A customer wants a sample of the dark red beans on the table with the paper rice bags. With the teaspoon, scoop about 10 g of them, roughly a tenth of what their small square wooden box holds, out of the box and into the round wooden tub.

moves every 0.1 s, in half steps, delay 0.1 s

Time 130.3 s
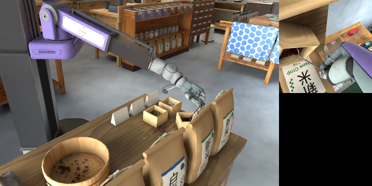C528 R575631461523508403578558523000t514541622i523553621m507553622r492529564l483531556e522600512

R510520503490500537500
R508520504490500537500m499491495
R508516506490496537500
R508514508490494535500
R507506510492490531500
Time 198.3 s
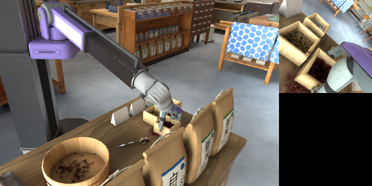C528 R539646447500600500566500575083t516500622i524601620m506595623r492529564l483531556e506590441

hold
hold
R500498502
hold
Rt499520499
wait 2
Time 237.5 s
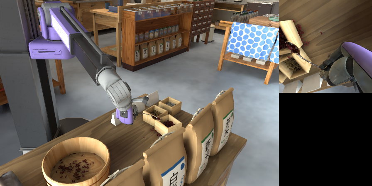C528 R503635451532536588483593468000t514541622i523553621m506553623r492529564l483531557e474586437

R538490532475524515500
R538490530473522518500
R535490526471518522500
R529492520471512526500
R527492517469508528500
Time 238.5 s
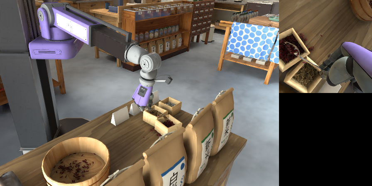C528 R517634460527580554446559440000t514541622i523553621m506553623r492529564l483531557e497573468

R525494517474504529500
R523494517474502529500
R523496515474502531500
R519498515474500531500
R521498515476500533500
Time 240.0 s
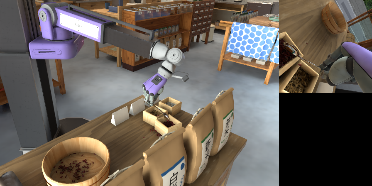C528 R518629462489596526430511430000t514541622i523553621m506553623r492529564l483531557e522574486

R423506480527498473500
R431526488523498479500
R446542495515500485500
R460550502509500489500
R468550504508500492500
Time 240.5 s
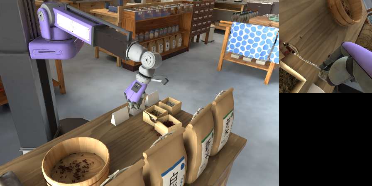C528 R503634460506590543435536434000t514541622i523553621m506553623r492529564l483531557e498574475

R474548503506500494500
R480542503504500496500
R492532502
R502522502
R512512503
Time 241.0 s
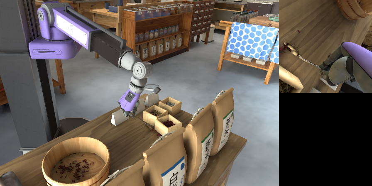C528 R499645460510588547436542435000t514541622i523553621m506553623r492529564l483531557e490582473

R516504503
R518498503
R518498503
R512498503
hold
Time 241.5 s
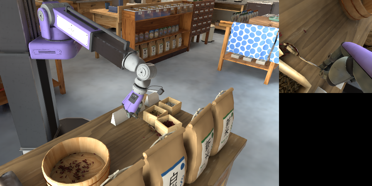C528 R503646461509588547436541435000t514541622i523553621m506553623r492529564l483531557e494584474

hold
hold
R506498502
R514500503502500498500
R518500505504500496500
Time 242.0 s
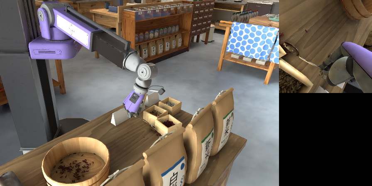C528 R504646461510588547436541435000t514541622i523553621m506553623r492529564l483531557e495584474

R512500503506498494500
R502500500513498487500
R492502492521498479500
R485500489527496475500
R483498487527496473500
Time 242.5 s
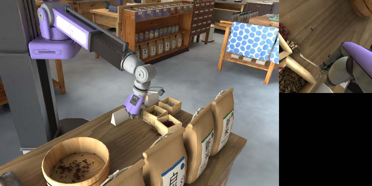C528 R506646462516583554441552438000t515541622i523553621m506553623r492529564l483531557e493584470

R483494485521496477500
R481492485515496483500
R481490483
R483490481
R495492478496500504500
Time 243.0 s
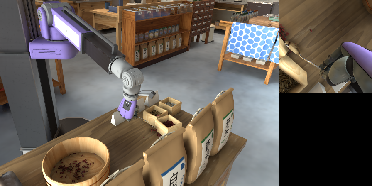C528 R502645458527569567453570446000t515541622i523553621m506553623r492529564l483531557e482584460

R507494476491502511500
R517494473487502513500
R519494475487502513500
R521496477485504515500
R521498483483504517500
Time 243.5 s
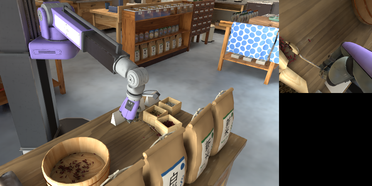C528 R504644451521576561447561442000t515541622i523553621m506553623r492529564l483531557e487582457

R520504495479504519500
R518510507477502521500
R517510513481502517500
R517506515
R517502515496500502500
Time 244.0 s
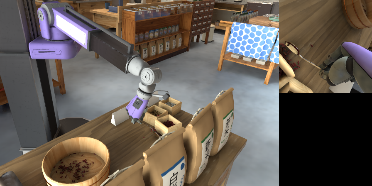C528 R508646450511587548437544435000t515541622i523553621m506553623r492529564l483531557e499584463

R515500513
R515498511502500498500
R513498509504500496500
R508500506510500491500
R500500500515498485500
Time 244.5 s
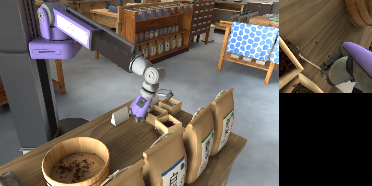C528 R512646453511587548437543435000t515541622i523553621m506553623r492529564l483531557e502584465

R492500492521496479500
R485500489525496475500
R483496487527496473500
R483494485529494472500
R485490485529494472500
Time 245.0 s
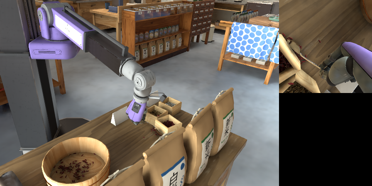C528 R510646452525573564449566444000t515541622i523553621m506553623r492529564l483531557e493585456

R485490485529492472500
R485486485527492473500
R485484485525490477500
R487480485525488479500
R489478485523488481500
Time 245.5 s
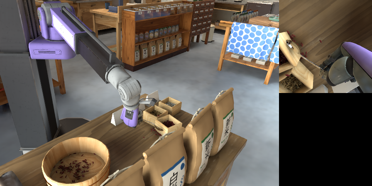C528 R507642449533550580469586459000t515541622i523553621m506553623r492529564l483531557e482587443

R491474486521488481500
R491474486517490485500
R493478490513492489500
R496486494508494494500
R498492498504496496500
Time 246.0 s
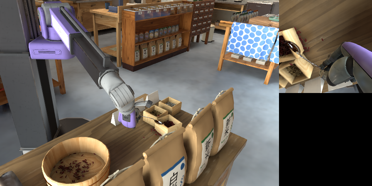C528 R505636446531534589484594470000t515541622i523553621m506553623r492529564l483531557e477587432

hold
hold
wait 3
R498498504496504502500
R496498506490508507500
R493496512481512513500
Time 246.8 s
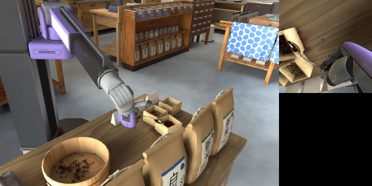C528 R505636446531534589484594470000t515541622i523553621m506553623r492529564l483531557e477587431

R493496514475516519500
R493496516471518522500
R493500516471518524500
R497504518469512526500
R499510516470508530500
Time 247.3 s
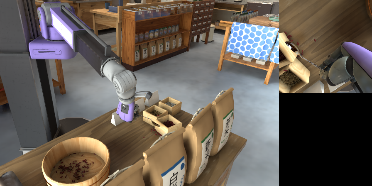C528 R503637448534557575464582455000t515541622i523553621m506553623r492529564l483531557e478581444

R503514516472506530500
R505516516472506532500
R505516516472504532500
R505518514472502530500
R505520514477502525500
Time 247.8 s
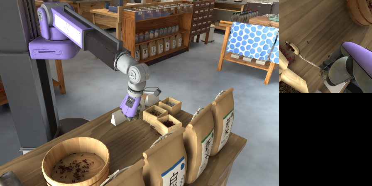C528 R504641451520580557443557440000t515541622i523553621m506553623r492529564l483531557e488580458

R505522512483502519500
R504520508489502511500
R502516506494500506500
R502512504
R500506502498500502500
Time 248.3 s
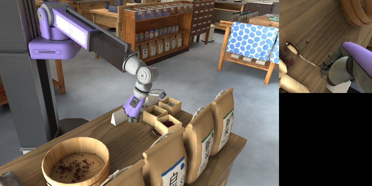C528 R504646453510587548437543435000t515541622i523553621m506553623r492529564l483531557e495584466

R500502502
hold
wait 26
R502498502
R506498504
R510498507
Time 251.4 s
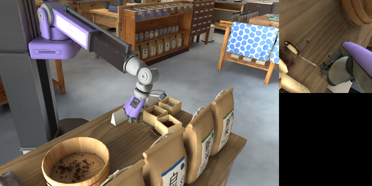C528 R505647453510588547437542435000t515541622i523553621m506553623r492529564l483531557e496585467

R513500509502500500500
R515500511
R515500511
R513498511
R513498509
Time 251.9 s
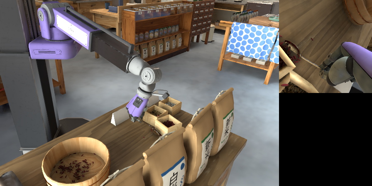C528 R508647455510587548437542435000t515541622i523553621m506553623r492529564l483531557e499585468

R510498507500498498500
R510498507
R506498506
R504498504
hold
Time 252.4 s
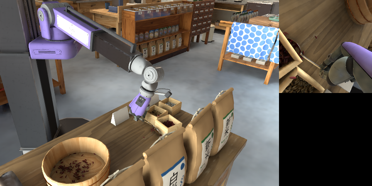C528 R510647457510587548437543435000t515541622i523553621m506553623r492529564l483531557e501585469

hold
hold
hold
hold
hold
hold
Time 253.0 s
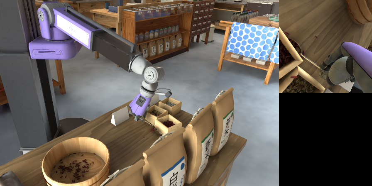C528 R511647457510587548437543435000t515541622i523553621m506553623r492529564l483531557e501585470

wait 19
R500500502
R502500502
R504498504
R504498506
R504498504502500498500
R502500502508500494500
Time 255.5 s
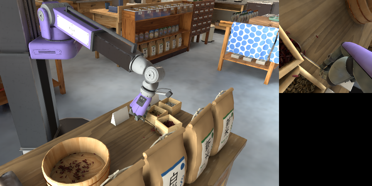C528 R511647458510587548437543435000t515541622i523553621m506553622r492529564l483531557e502585470

R494500494515498487500
R487502491521498481500
R483500487523496477500
R483498487523496475500t501518492m499494497
R483494487523496477500
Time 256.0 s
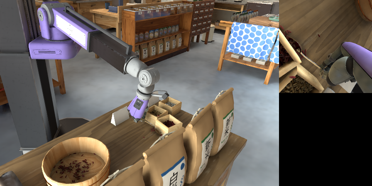C528 R510647457519579558444557440000t515541622i523553621m506553622r492529564l483531557e496585463

R485494487523496477500
R485492485523494479500
R483490485523494479500
R485486487521492479500
R487486487521492479500
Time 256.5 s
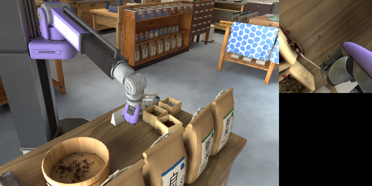C528 R507645454529562573459577451000t514541622i523553621m505553622r492529564l483531557e485587451

R487482487521492481500
R489482487521490483500
R489480487517490485500
R491478486517490487500
R489476489515492487500
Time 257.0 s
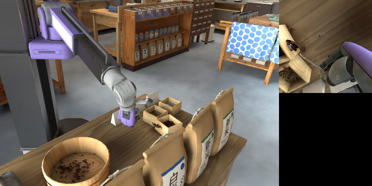C528 R504641451532544584475589463000t514541622i523553621m505553622r492529564l483531557e478588441

R491478490513492487500
R494482492510494491500
R496486494508496494500
hold
hold
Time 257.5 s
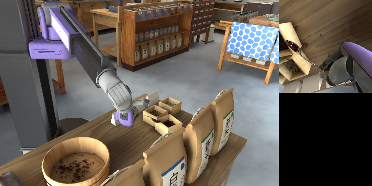C528 R503636449530532590484594471000t514541622i523553621m505553623r492529564l483531557e475588434

hold
hold
hold
R506498508496504502500
R513496515490508505500
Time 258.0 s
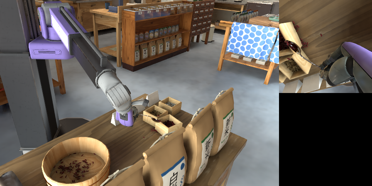C528 R502636449530532590485595472000t514541622i523553621m505553623r492529564l483531557e475588433

R525492527482516509500
R532488534477522511500
R536488536473522516500
R536488534471520518500
R534490528469514522500
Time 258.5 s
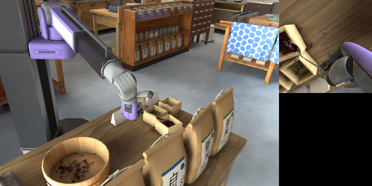C528 R509635454538547580473588461000t514541622i523553621m505553623r492529564l483531557e479582446

R529490522471510526500
R527490519471508528500
R525490517471508528500
R525492519469506528500
R525494517471506528500
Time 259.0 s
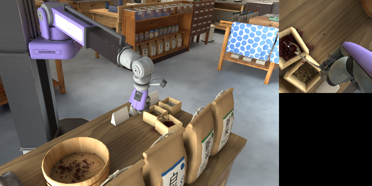C528 R515634458533569564454571446000t514541622i523553621m505553623r492529564l483531557e492574463

R525494517471506528500
R525492517471506528500
R525492517472504530500
R523494515474502529500
R521498515474500531500
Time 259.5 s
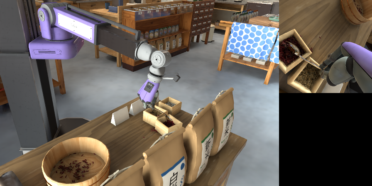C528 R521633462517589543438544435000t514541622i523553621m505553623r492529564l483531557e508573477

R519498515476500531500
R519498515476500531500
R521498515476500533500
R519500515476500533500
R517500513478500529500
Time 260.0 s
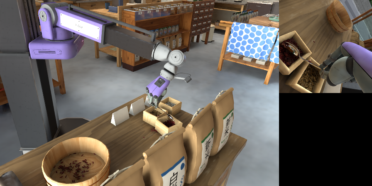C528 R526633465490597521430508429000t514541622i523553621m505553623r492529564l483531557e526577488

R504494506487500519500
R490488497500500504500
R469480486513500489500
R455476478523500479500
R443476475531500478500
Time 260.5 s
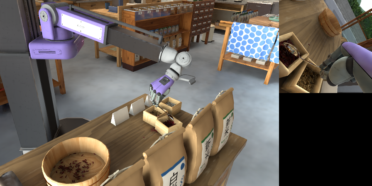C528 R525631465479597515430495429000t514541622i523552620m505553623r492529564l483531557e530579491

R435480476535498480500
R431484478537498484500
R427492480537496486500
R435514488529496488500
R444534493521498489500
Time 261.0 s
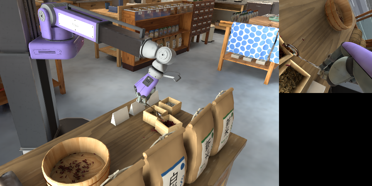C528 R510627460494591542432527432000t514541622i523552620m505553623r492529564l483531557e509570475

R456546500514500491500
R464544502510500493500
R470542504506500494500
R474540503504498496500
R484536503502498496500
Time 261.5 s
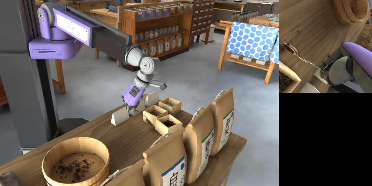C528 R500636460499585552435539435000t514541622i523552620m505553623r492529564l483531557e496578470

R492530502
R500524502
R504516502
R508508502
R512502503
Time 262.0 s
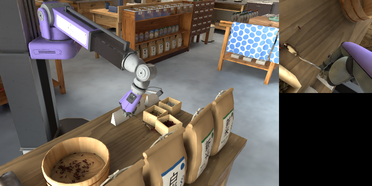C528 R498644461501584554437542435000t514541622i523552620m505554623r492529564l483531557e494584470

R514500503
R516500503
R516500503
R518498503
R518498503
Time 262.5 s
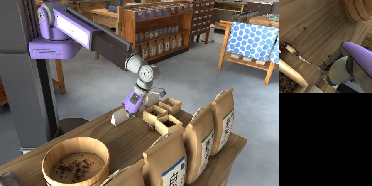C528 R502645461501585553436542435000t514541622i523552620m505554623r492529564l483531557e498584470

R518498505
R516498507
R514498507
R512498507
R512500507
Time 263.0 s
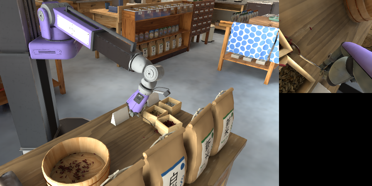C528 R506645462501585553436542435000t514541622i523552620m505554623r492529564l483531557e501584471

R508500508504500498500
R504500504508500494500
R494500494515498487500
R487500485523496479500
R481498481527494477500
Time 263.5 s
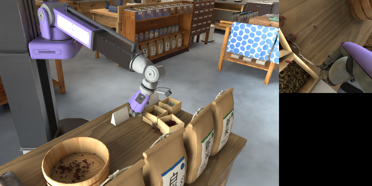C528 R508645463504582557438547437000t514541622i523553621m505553623r492529564l483531557e501584470

R481496481527494477500
R481494483525494477500
R483492481525494479500
R483490481525492479500
R483488479527492479500
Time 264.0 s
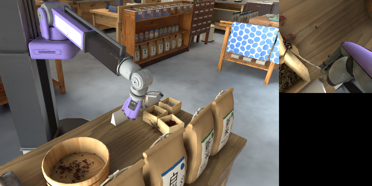C528 R504644459515566574452570447000t514541622i523552620m505553623r492529564l483531557e490585456

R483484481525490481500
R485480479523488483500
R489478481523488485500
R489478483523488483500
R489480489519494481500
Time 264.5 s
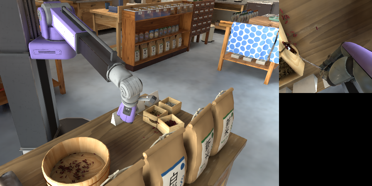C528 R501640455516548586467585459000t514541622i523552620m505553623r492529564l483531557e483586443

R490482495513502479500
R492488498509506481500
R494490500507504486500
hold
hold
